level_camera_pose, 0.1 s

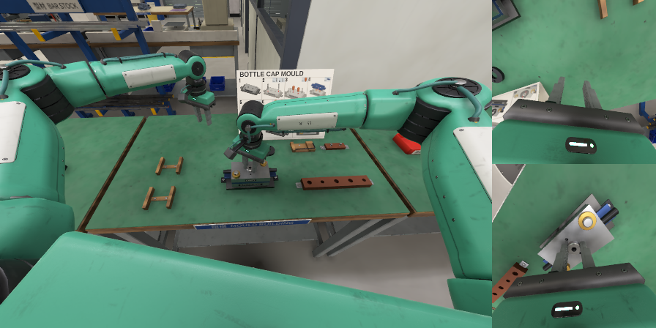R 15 465 374, 0 100 -1, -87 0 50, 25. L -173 407 577, 0 100 0, -89 0 46, 37. Camera 544, 0 77 64, 100 0 0
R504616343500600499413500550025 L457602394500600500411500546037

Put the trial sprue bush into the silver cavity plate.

R504617343500600499400500508000
